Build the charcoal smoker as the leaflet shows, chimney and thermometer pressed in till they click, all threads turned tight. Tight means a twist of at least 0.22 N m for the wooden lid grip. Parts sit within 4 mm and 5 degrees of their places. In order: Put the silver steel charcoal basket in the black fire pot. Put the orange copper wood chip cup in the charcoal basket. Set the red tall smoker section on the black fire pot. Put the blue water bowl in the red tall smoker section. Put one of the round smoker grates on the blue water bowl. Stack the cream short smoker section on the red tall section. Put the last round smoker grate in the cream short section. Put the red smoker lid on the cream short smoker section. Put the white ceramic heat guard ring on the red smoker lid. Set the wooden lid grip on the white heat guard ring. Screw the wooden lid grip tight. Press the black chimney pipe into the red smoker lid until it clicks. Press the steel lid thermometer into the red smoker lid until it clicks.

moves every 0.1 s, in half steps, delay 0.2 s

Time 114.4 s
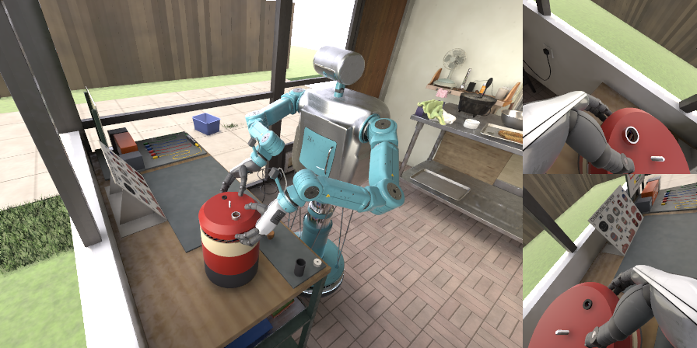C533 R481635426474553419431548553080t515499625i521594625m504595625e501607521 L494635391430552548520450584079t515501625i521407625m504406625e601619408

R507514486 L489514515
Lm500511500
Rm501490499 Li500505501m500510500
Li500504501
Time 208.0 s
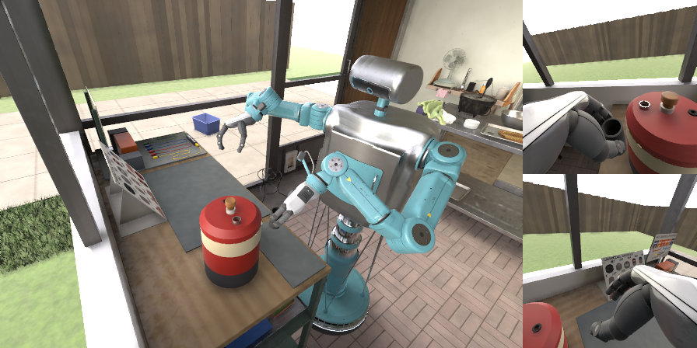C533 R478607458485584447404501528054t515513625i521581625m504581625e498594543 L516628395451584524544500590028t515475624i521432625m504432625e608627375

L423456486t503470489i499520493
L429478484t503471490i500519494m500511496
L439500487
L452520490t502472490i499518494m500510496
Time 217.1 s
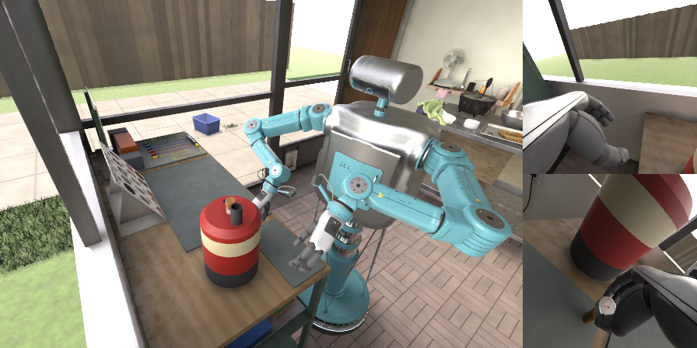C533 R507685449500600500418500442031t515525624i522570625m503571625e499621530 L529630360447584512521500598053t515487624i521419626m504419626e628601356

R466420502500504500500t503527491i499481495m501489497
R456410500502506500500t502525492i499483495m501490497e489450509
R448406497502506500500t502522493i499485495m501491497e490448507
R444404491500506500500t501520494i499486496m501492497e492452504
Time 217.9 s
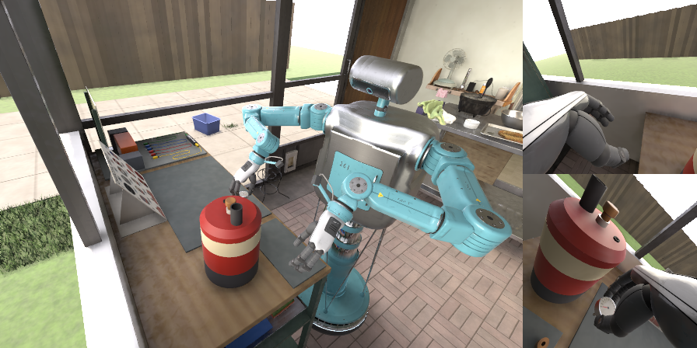C533 R491652448500600500415500448032t515524624i521570625m503571625e496605533 L529630360447584512521500598053t515487624i521419626m504419626e628601356

R452410455t503531490i499480494m501489497
R459418446500504502500e493462436
R465428438500506502500
R475446437500506502500t503528490i498482494
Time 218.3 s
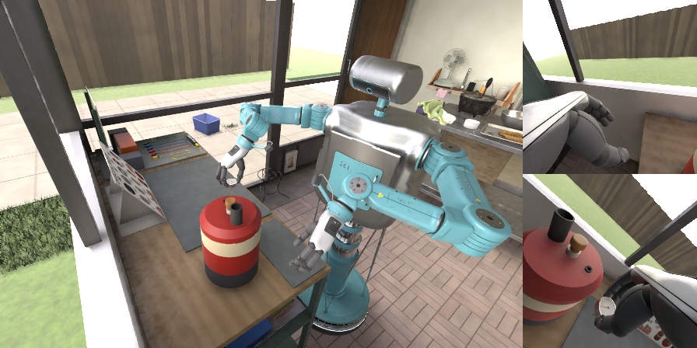C533 R479630439501600500413501451031t515524624i522569625m504571625e494598524 L529630360447584512521500598053t515487624i521419626m504419626e628601356

R483464441t503526492i498483495m500490497
R489486447500504502500t502525492i499484495
R492500456t502524493m501491497
R497506474
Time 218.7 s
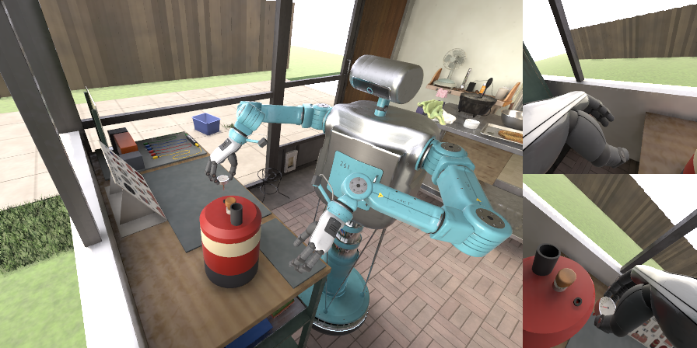C533 R474620426500600500411500454031t515524624i521569625m504571625e494592510 L529630360447584512521500598053t515487624i521419626m504419626e628601356

R499502490t502523493i499485496 L500500500
hold
hold
Rm500491497
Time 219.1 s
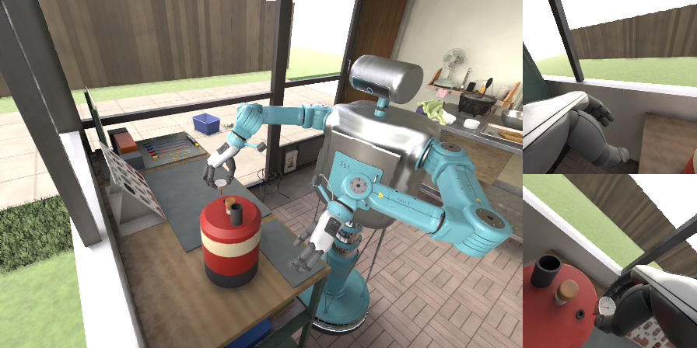C533 R473621421500600501411500455031t515524624i522569625m504571625e494592503 L529630360447584512521500598053t515487624i521419626m504419626e628601356

R506500494t502524493
R519502485498500498500
R523504481
R517510487
R508514492
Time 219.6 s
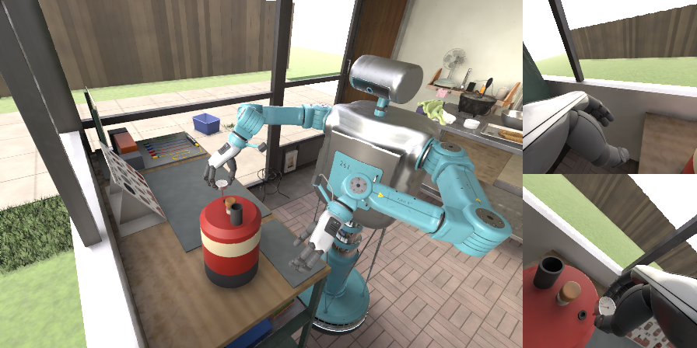C533 R475621420500600500411500455031t515524624i522569625m504571625e495592502 L529630360447584512521500598053t515487624i521419626m504419626e628601356

R502516498
R500518500
R500518500
R500514500
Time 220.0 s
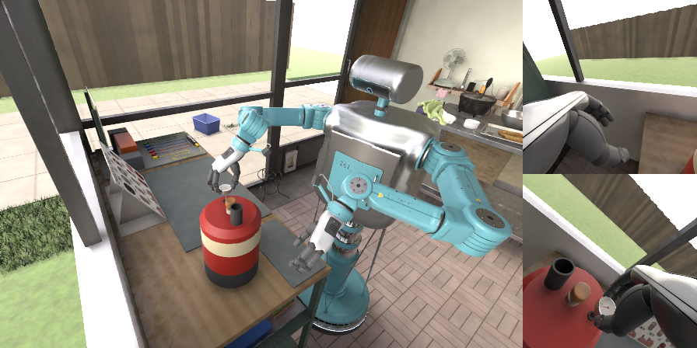C533 R477623418500600500411500455031t515524624i522569625m504571625e495593501 L529630360447584512521500598053t515487624i521419626m504419626e628601356

hold
hold
hold
R500512500
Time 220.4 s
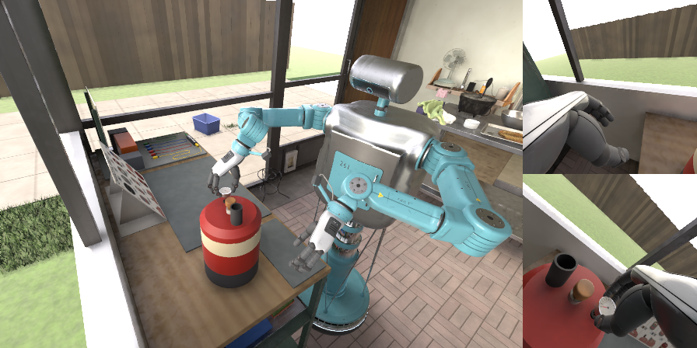C533 R477626418500600500411500455031t515524624i522569625m504571625e495595501 L529630360447584512521500598053t515487624i521419626m504419626e628601356

R500524500
R500530500e498506506
R502534500 Le502494498
R500530500t503525493i498484496
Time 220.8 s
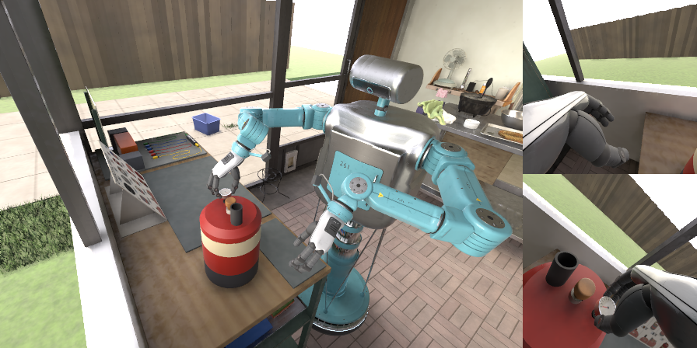C533 R477627418500600499411500455031t515524624i522569625m504571625e495596501 L529630360447584512521500598053t515487624i521419626m504419626e628601356

R500532502502500498500t504526492i498483495m501490497
R500532502t504527491i499482494 L498504500500500500500
R500526500t503527491
R500522500t502529491i499481495m501490497
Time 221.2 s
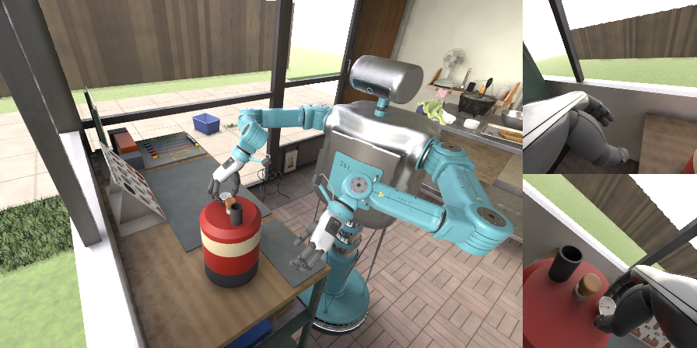C533 R477632418500600499411500455031t516524624i521570625m504571625e494596502 L529630360447584512521500598053t515487624i521419626m504419626e629600356

R500522500t503531489i499480494m501489496
Rt503532488i499479493
Rt502532488m500489497
hold
R500518500t503533488
R500510500
R500504500
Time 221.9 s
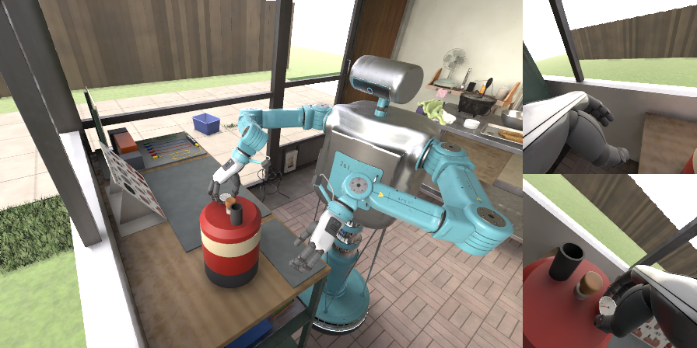C533 R477633418500600499411499455031t516524624i522569625m503570624e494597502 L529630360447584512521500598053t515487624i521419626m504419626e629601356

R500496500t503531489i498480494m501490497
R500494500t502530490i498481494
Rt502529490i499482494
Rt502528491m501491497
